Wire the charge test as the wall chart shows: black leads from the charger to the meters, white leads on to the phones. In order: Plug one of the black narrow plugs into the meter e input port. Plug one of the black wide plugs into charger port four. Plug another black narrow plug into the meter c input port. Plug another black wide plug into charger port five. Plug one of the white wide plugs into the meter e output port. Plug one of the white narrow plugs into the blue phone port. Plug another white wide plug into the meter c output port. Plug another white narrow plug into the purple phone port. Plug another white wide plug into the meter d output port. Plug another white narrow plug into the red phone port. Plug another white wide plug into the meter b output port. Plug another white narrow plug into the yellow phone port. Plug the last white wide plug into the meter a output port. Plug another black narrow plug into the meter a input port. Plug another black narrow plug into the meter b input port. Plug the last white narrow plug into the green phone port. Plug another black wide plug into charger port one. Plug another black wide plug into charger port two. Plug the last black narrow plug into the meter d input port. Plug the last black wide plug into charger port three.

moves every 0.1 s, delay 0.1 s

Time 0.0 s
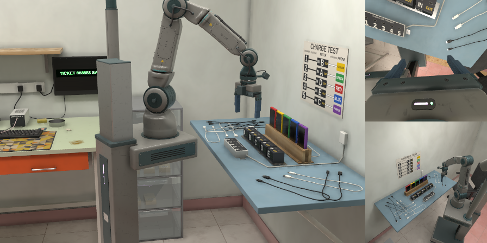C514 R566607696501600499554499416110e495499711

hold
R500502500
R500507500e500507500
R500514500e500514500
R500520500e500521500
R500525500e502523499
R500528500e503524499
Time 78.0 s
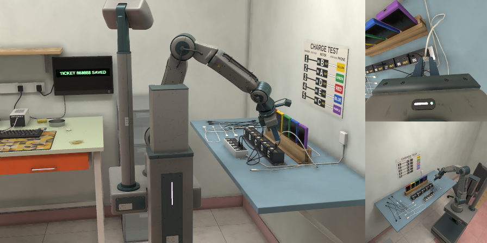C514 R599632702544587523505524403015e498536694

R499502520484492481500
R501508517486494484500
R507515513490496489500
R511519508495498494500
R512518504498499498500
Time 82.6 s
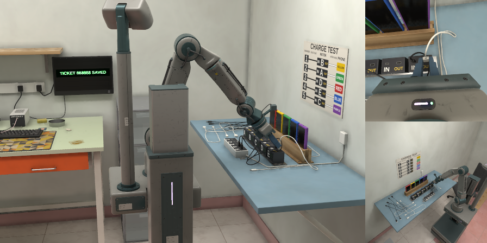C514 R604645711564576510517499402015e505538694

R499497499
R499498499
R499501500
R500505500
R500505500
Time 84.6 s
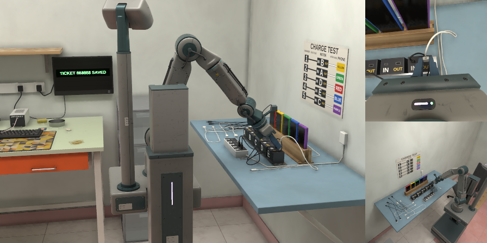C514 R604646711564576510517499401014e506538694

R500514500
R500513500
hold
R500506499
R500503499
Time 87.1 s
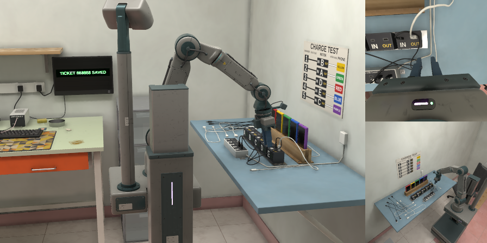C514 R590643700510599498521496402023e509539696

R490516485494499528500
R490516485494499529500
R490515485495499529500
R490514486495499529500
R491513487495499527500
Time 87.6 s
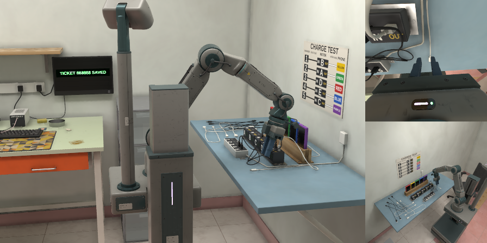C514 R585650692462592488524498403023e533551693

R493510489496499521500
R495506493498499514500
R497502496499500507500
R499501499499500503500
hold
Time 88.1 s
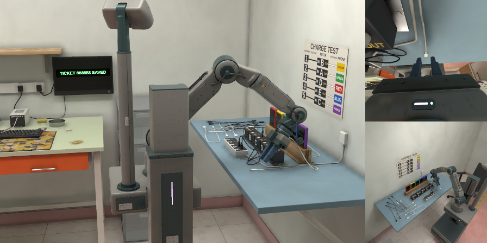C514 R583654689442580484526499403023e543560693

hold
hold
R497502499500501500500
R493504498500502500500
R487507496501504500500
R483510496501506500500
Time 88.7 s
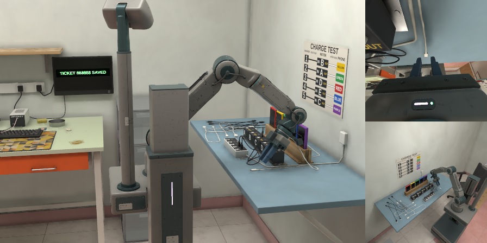C514 R582655689442580485524499403023e542559692

R483514496501505500500
R487515497500503500500
R492514498500502500500
R496512499e503504495
R499509500
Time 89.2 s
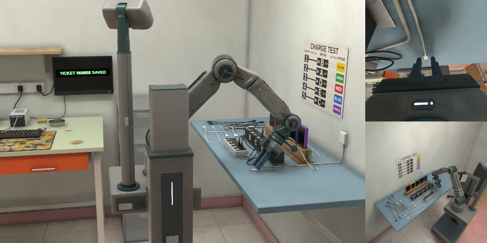C514 R575661687441580489517500402023e542559690

R500505500
hold
hold
R500502501500500500476
hold
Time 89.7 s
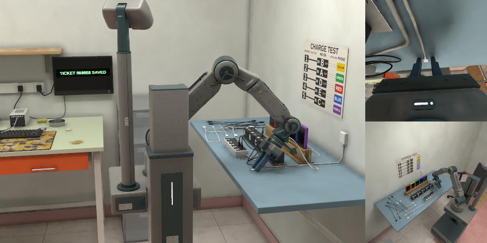C514 R575663687441580490517500401012e543559690

hold
hold
R500499500
R500493500
R501482501500499498500
R503470504500499496500
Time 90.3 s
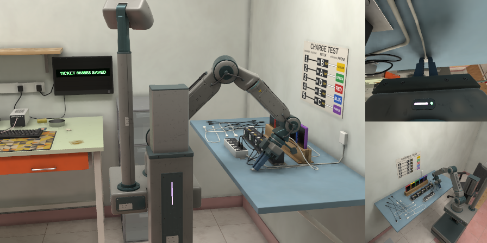C514 R575660687441580489517500402011e541558690

R508461509501500492500
R515457515503500487500
R521458521504500482500
R525462527504500477500
R528467531504501474500
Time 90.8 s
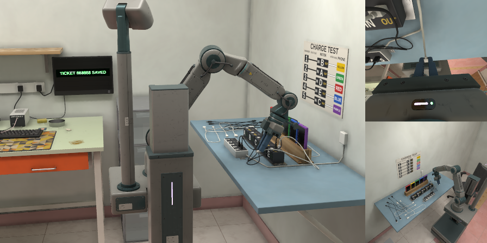C514 R583640695463593493518500402011e526547694

R529471534505500473500
R530474534505500472500
R531476534505500471500
R532474535505500470500
R533473538505500470500
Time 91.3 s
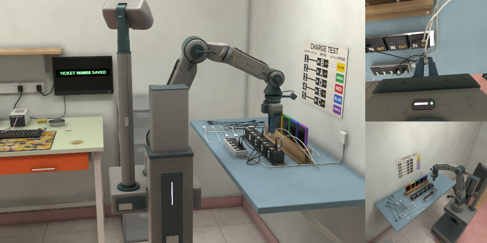C514 R598626712511599501518499402011e510539699

R533472538506500470500
R532473536506500470500
R531474534505501470500
R530477533504501471500
R529482531504500473500
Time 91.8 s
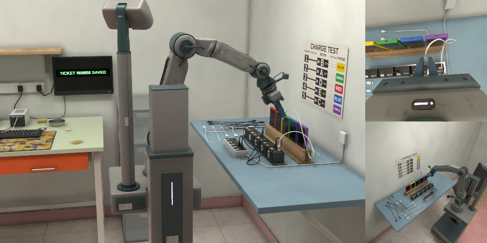C514 R614613730558581509517500401011e500537702

R527489527504500477500
R524498522503500482500
R521509517502500488500
R518516510501500493500e517506516
R514516505e515506512
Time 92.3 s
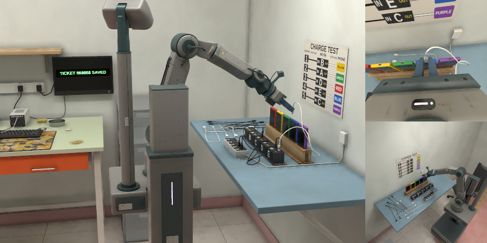C514 R625613741578561514517500401011e505538709

R509511501500500499500e510504508
hold
hold
R500500499
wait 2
R500502500
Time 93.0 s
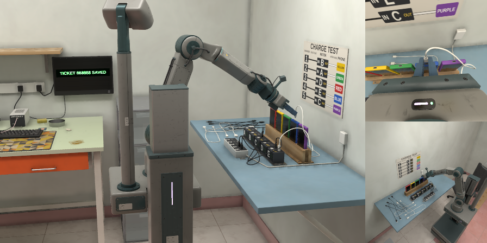C514 R627616742578561514517500402011e507539711

R500504500500500499500
R500506500
R500506501
R500507500
R500508500
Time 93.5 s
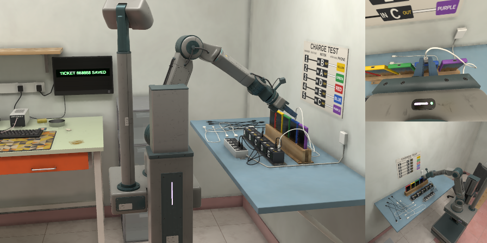C514 R628619742579560514517500402011e507540715

R500508500
R500508500
R500512500
R500514500
R500514499
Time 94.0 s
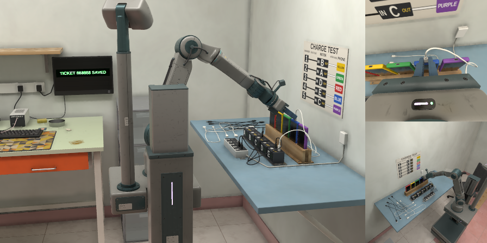C514 R628621742580559515518500402011e506541723

hold
R500509499
R500505500
R500502500
R500499500
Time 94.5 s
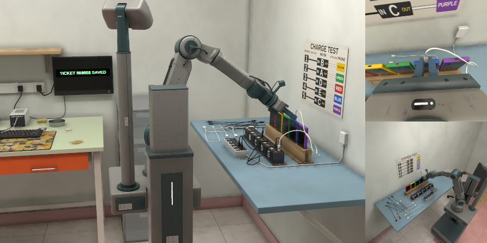C514 R628621742579559514517500402011e507541721

R500497499
hold
hold
hold
R500501501
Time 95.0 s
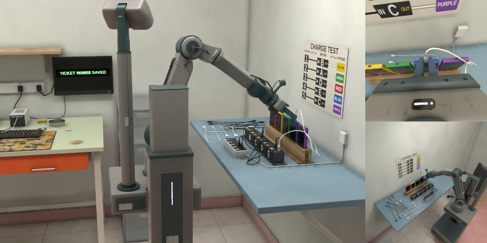C514 R628620741579560514517500402011e507540718

R500503500500500500513
hold
hold
hold
hold
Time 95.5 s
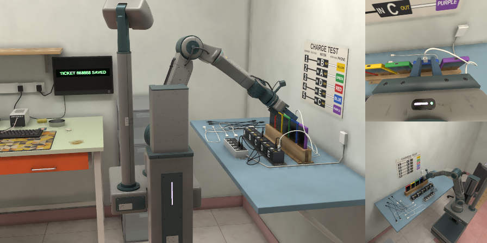C514 R628621741579560514517500402024e507541719

R496497500
R491492499
R484483497
R480477495500500500496
R481472494502501501500
R487473493505503503500
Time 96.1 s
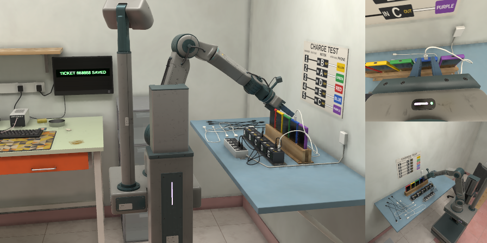C514 R621614740579560514517500402020e500537709

R498479489509506506500
R507487487513508508500
R513492485516510510500
R516495482519512512500
R519495480521514513500
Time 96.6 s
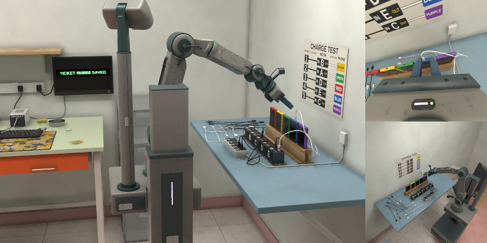C514 R623605733572567517500524403020e501537702

R520496479522515514500
R520498481520516515500
R519501486518516515500
R518505492517516514500
R518509497517517514500
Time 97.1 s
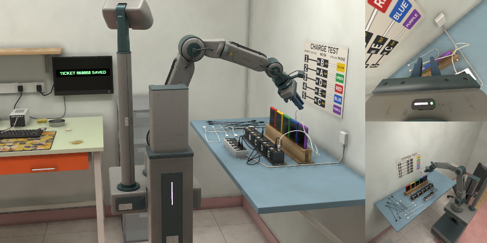C514 R632605725560577523469549418020e514541699

R519512499517518515500e532514497
R520513501516519517500e534517498
R519513500515519517500
R518512501514519517500
R518512502513519516500
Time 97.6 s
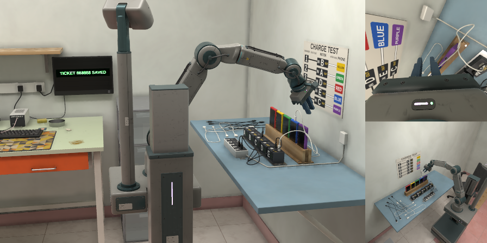C514 R642611724546584528433554449020e530549699

R518512501512519516500
R516514503511519516500
R513518506511520517500
R512522509510521518500
R511524511509521518500
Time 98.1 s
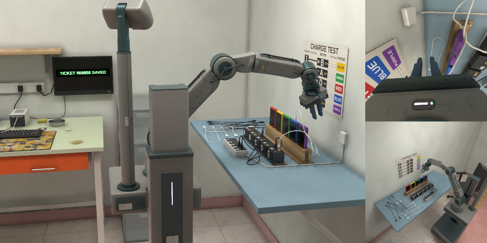C514 R650618726531589533408537486020e546562702

R510525511508521517500
R508526511507520517500
R507526510505517515500
R505526507504512511500
R504526505503509507500
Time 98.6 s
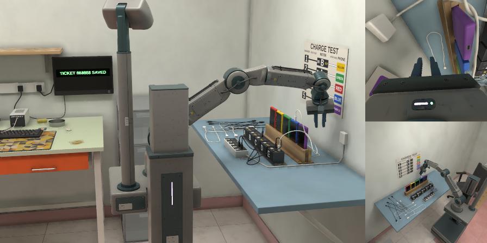C514 R654631732516592536403509521020e558576705

R502526503502507505500
R502524503501505505500
R501518502501503503500
R500511501500502502500
hold
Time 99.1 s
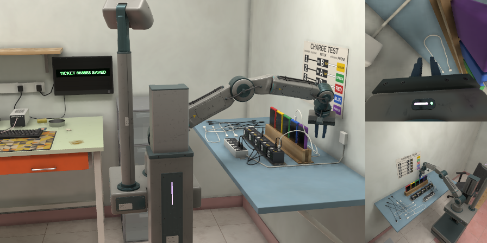C514 R655642733512592537405500530020e561582706

R500501500500500500500
hold
hold
R500504501
R500511501
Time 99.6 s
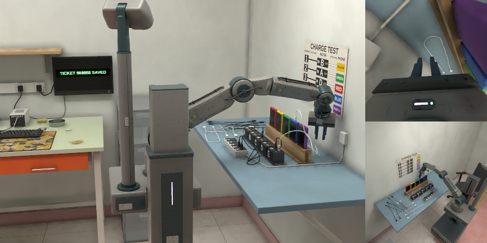C514 R655643733512592537405500531020e561582706

R500520500
R501527500
R501530500499500499500
R501531500
R500526500
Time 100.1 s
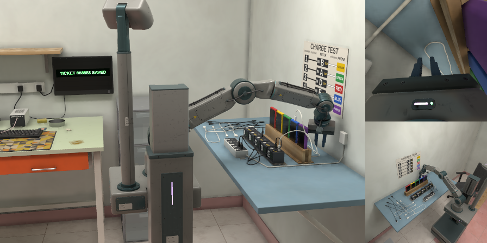C514 R656655733512592537405501531020e562585707

R500523500
R500515500
R500509500
hold
hold
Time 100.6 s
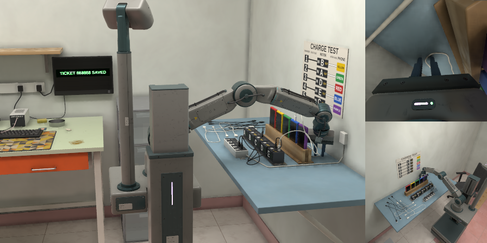C514 R656663733513592537405501531019e563587707

hold
R499501500500500500497
Re501500496
hold
R500501500500500500497
hold
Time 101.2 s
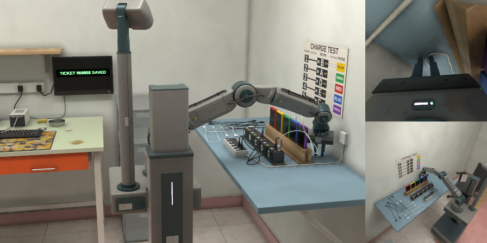C514 R656663733513592537405501531013e563586706

R500501500500500500497
hold
R500502500500500500497
hold
R500502500500500501497
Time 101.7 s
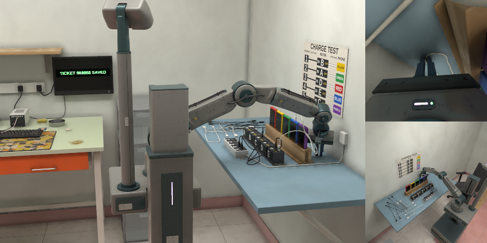C514 R656663733513592537405502531006e563586706

hold
hold
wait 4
R500497500
R500490500
R500479500
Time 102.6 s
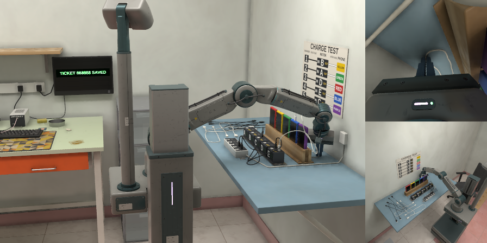C514 R656662733512592537405500531002e563586706

R500471500
R500467500
R501466498500501501500
R501468492501502501500
R503471483502503500500
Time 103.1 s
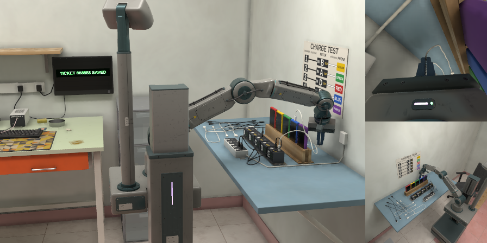C514 R656646732512592537405500532002e561583705

R504476473502506499500
R505479465502508499500
R506486461502511499500
R507492459501513499500
R508500456501516499500
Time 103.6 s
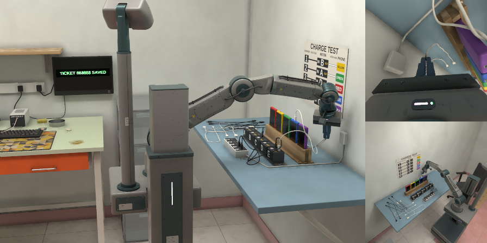C514 R659637715520591538411500546002e560579698

R509504453501518499500
R509505450501519499500
R509505451501519499500
R509505451502519498500
R509507451502520498500
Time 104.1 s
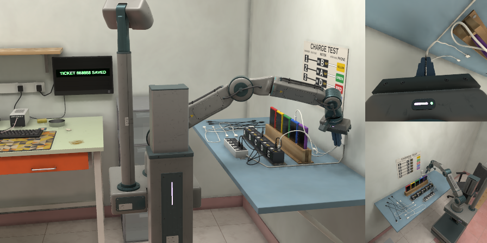C514 R663639691533589532430500572002e558578690

R507508450501520499500
R507509451500519499500
R507510450500519498500
R506511451500520498500e500505484
R505512451501520498500e500506484
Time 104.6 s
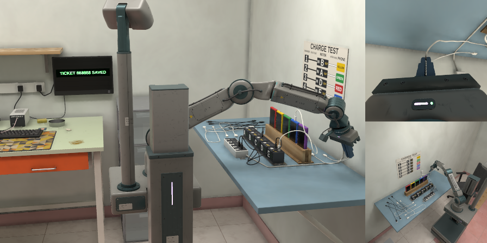C514 R667644666544588520459500591002e559580682

R505511451501519497500
R503511451501518497500
R498511454500516498500
R488512459500511500500
R477513463500506502500
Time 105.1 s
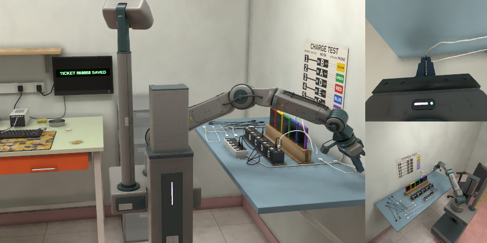C514 R667650644550586508485500599002e559583676

R468513463499503503508
R463512459497502504500
R458511452496502505508
R454509446495502505500
R448508450495500505500
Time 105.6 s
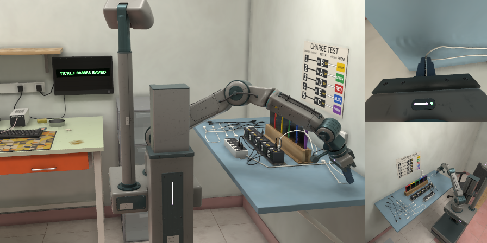C514 R649657627545589506488499599001e553578669

R453507485498495505497
R456505499499494505500
R456504500499493504500e479478497
R467503501499495503500e483483497
R483501501500497502500
